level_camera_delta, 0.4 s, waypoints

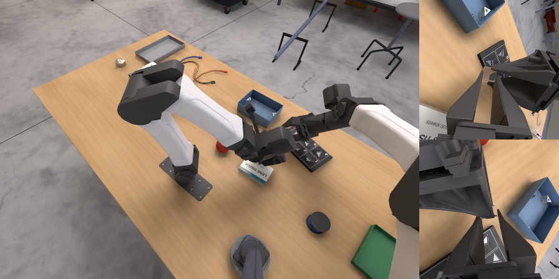R 236 549 407, -58 76 30, -22 -49 84, 27. L 220 550 406, 58 64 50, 79 -60 -15, 19. Camera 634, 0 82 57, 100 0 0

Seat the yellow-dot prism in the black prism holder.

R500500500500500500499 L500500500500500500515
